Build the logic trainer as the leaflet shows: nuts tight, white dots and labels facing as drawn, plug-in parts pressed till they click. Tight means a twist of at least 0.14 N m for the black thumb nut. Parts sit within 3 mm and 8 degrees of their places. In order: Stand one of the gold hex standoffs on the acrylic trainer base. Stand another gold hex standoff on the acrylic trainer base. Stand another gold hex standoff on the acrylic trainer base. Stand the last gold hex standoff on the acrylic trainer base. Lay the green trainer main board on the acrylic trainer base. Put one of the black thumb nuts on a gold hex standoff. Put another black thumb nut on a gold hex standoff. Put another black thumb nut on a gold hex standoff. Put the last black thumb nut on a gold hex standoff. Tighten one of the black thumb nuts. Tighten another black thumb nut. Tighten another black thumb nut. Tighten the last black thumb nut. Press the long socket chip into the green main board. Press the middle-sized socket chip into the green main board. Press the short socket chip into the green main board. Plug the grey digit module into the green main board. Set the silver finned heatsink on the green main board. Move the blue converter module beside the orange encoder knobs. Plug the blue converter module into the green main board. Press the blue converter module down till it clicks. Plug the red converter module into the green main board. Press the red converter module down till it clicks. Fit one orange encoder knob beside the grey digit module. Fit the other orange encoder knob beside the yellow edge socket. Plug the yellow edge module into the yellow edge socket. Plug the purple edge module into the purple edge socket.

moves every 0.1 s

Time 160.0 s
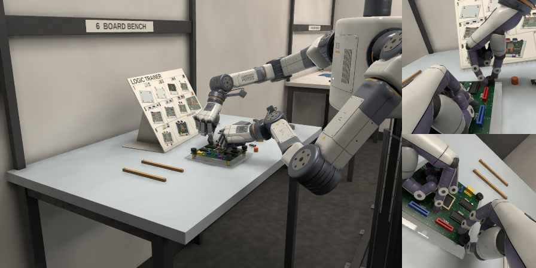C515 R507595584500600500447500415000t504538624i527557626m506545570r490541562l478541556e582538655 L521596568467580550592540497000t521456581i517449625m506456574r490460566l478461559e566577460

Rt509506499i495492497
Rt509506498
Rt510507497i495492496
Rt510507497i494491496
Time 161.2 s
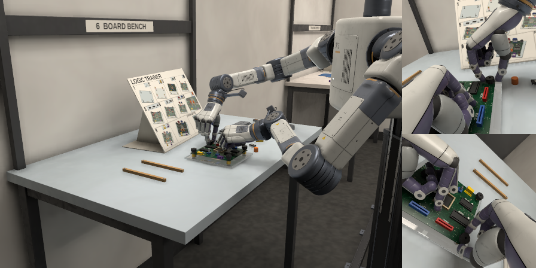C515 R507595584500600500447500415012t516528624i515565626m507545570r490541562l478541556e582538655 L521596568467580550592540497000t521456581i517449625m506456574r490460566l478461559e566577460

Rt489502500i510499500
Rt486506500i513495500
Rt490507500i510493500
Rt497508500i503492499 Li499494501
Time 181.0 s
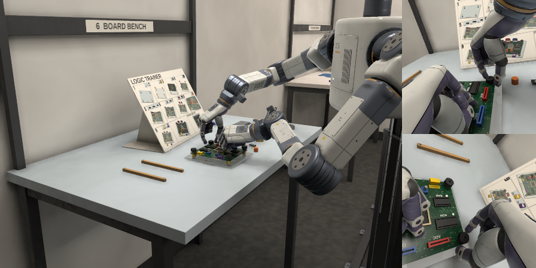C515 R507595585500600500404500473015t517525624i516568625m506544567r490540561l478540555e584541655 L520596568467580550592540497000t521456581i517450625m506456574r490460566l478461559e566577460

Rm500500506l501499504
Rm500500505r500500502l501499504
Rm500499503r500500502l500500502
Rm500500502r500500502 Li498495501
Rr500500502
Rm500501501r500500502
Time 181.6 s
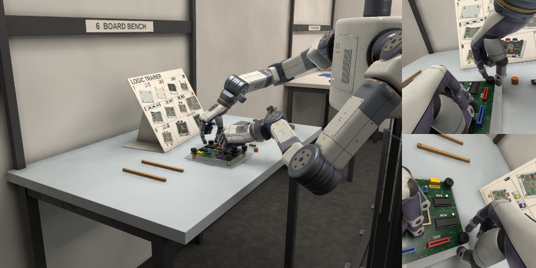C515 R507595585500600500404500473015t516525624i516568625m506543574r490540565l478539559e585541655 L521596568467580550592540497000t521456581i517449625m506456574r490460566l478461559e566577460

hold
hold
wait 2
R497493499500498500500
R497484497500496500500i499500500
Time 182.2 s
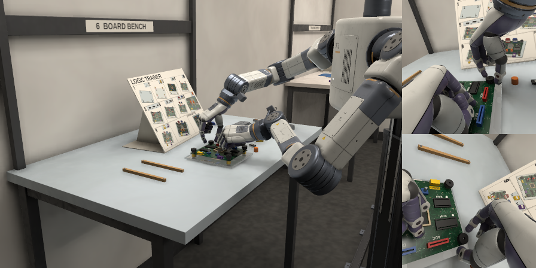C515 R507593584500600500404500471015t516525624i516568625m506544574r490540566l478539559e584541655 L521596568467580550592540497000t521456581i517449625m506456574r490460566l478461559e566577460

R494481494500491500500
R492484490499486499500
R489488487499482499500
R488493485500481500500
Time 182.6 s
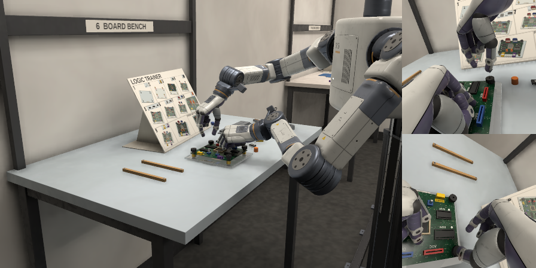C515 R505586580500600500412500452016t516525624i515569625m506544574r490540566l478539559e581539654 L521596568467580550592540497000t521456581i517449625m506456574r490460566l478461559e566577460

R487497484500481500500
R487499484499481500500
R487499484499481500500
R488500485500481500500 Li499496500
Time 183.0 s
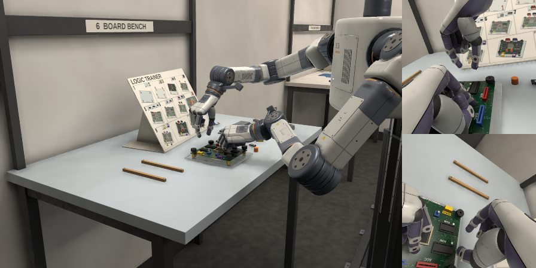C515 R501585572500600500428499431016t516525624i515569625m506544574r490540566l478539559e575540650 L521596568467580550592540497000t521456581i517449625m506456574r490460566l478461559e566577460

R487501484500481500500
R487503484500481499500
R487503484500481499500
R488503484499481500500
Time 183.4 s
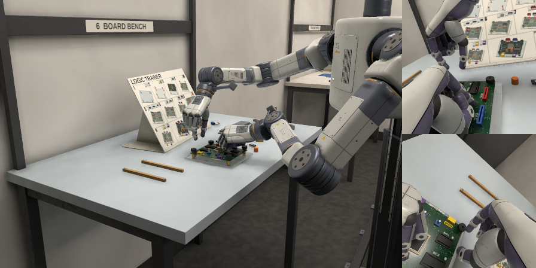C515 R496585565500600500449500414016t516525624i515569625m506544574r490540566l478539559e567542644 L520596568467580550592540497000t521456581i517450625m506456574r490460566l478461559e566577460

R488504483499482500500
R487506484500483500500
R489509487500487500500
R491512491500492500500
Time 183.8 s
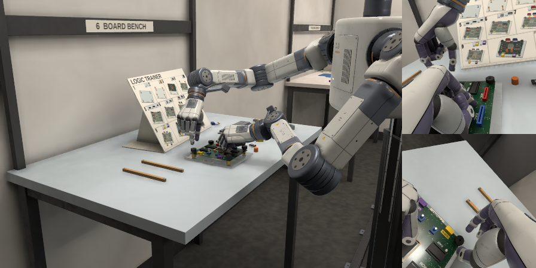C515 R493587559500600500469500405016t516525624i515569625m506544574r490540566l478539559e559544636 L520596568467580550592540497000t521456581i517450625m506456574r490460566l478461559e566577460

R495509496
hold
Li499495501
R498502501
hold
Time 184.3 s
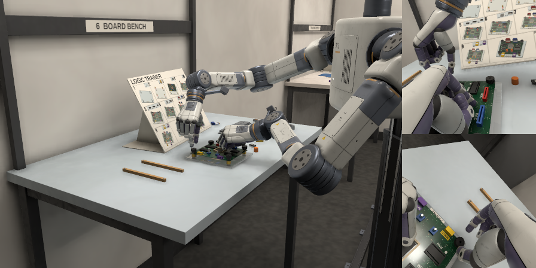C515 R492589558500600500470500405016t516525624i515569625m506544574r490540566l478539559e558545635 L520596568467580550592540497000t521456581i517449625m506456574r490460566l478461559e566577460

R497505501500500499500i500499500
R497511502
R497515502
R497516502e501502500
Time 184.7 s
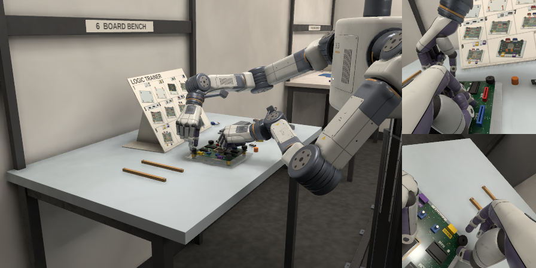C515 R492592558500600500470500405015t516525624i515568625m506544574r490540566l478539559e558546634 L520596568467580550592540497000t521456581i517449625m506456574r490460566l478461559e566577460

R498513502 Li498495501
hold
hold
hold
Rt499504500i500495500
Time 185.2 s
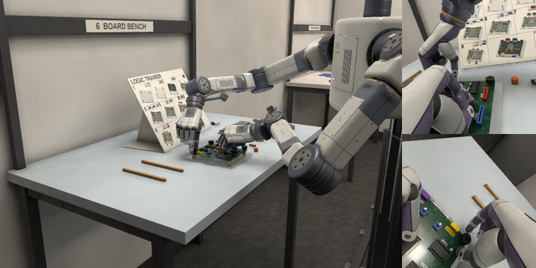C515 R492595559500600500470500405015t516525624i515568625m506544574r490540566l478539559e559546634 L521596568467580550592540497000t521456581i517449625m506456574r490460566l478461559e566578460

hold
Rt500504500i501495500
Rt500504500i501494500
Ri500499500
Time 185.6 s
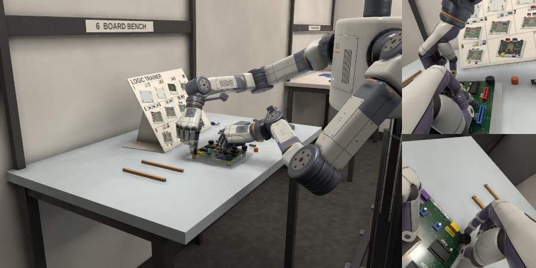C515 R492595559500600500470500405008t515530624i516563626m506544574r490540566l478539559e559546634 L521596568467580550592540497000t521456581i517449625m506456574r490460566l478461559e566578460

Rt500504500
Rt500503499i500494498
Rt501506498i502489497m500500497r500501498l501500498
Rt501508497i502487496r500500497
Rm500500497r500500497l501500497
Rt500509498m500500497r500500497
Ri502489497m500500497r500500497l501500498
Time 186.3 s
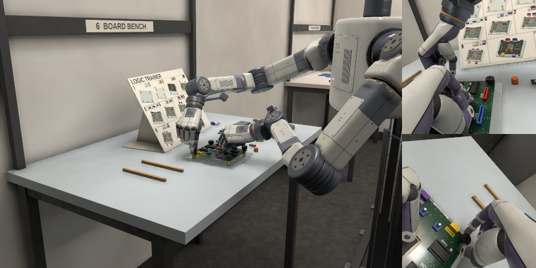C515 R492595559500600500470500405006t515531624i515561625m506544570r490540562l479539556e559546634 L521596568467580550592540497000t521456581i517449625m506456574r490460566l478461559e566578460

Rm500500497r500500497l500500498 Li499496500
hold
Rm500500497r500501497l500500498
hold
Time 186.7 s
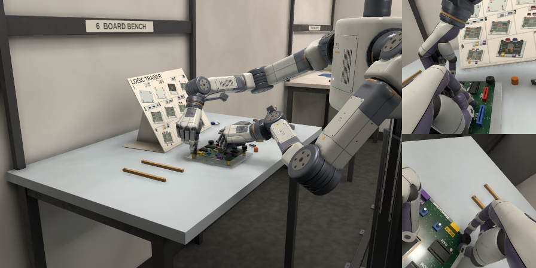C515 R492595559500600500470500405006t515531624i516561626m507544567r490540559l479540554e559546634 L520596568467580550592540497000t521456581i517449625m506456574r490460566l478461559e566578460

Rm500500497r500501498l500501498
hold
Rm500501497r500501498l500501498
hold
hold
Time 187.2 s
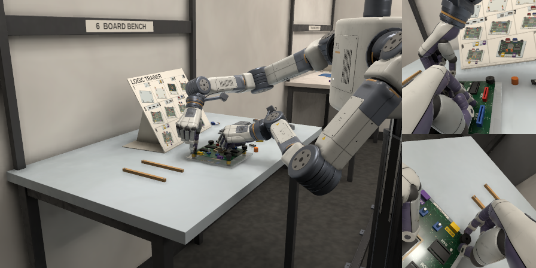C515 R492595559500600500470500405007t515531624i516561626m507545563r490542556l478541551e559546634 L520596568467580550592540497000t521456581i517449625m506456574r490460566l478461559e566578460

Rr499502499l500501500
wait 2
Rt501505499i501495499m500500501r500499501l500499501
Rt500496500i500504500m500500502r501498502
Rt498495500i501504500m500500503r501499503l501499502
Rt494497500i506502500
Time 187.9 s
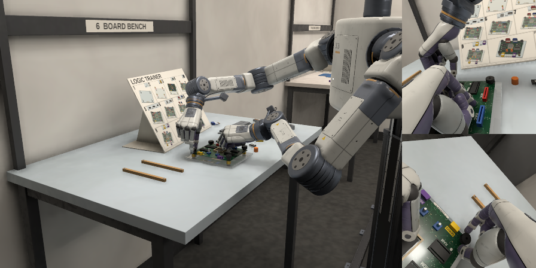C515 R492595559500600500470500405012t514528624i517565626m507545565r491542558l478541553e559546634 L520596568467580550592540497000t521456581i517449625m506456574r490460566l478461559e566578460

Rt489502500i511498500m500500502r500500502l501500502 Li498495501
Rt487506500i512494500m500500502
Rt492507500i508493500r500499502l500500502
Rt499508500i501492499m500500502
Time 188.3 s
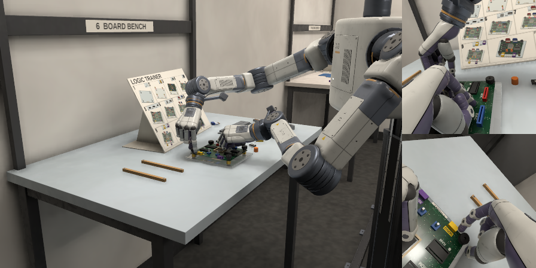C515 R491594559500600500470500405004t501533624i530561626m507545567r491541560l479540555e559546634 L520596568467580550592540497000t521456581i517450625m506456574r490460566l478461559e566578460

Rt506510499i496489497
Rt509511498i494487496
R500503502t509506500i494489497
Rt509505500r500500501
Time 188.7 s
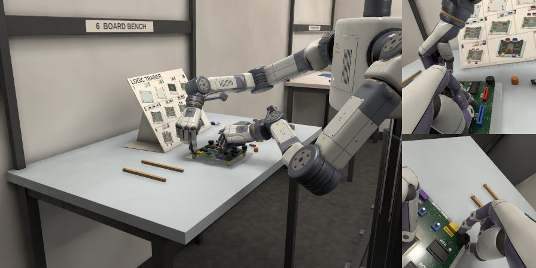C515 R491594559500600500470500405000t504538624i526557626m507545568r491541561l478540555e559546634 L521596568467580550592540497000t521456581i517449625m506456574r490460566l478461559e566578460

Rt509504499i495492497
Rt510505498i495492496l500499501
Rt511506498i494492496m500500501
Rt512507497i495491496
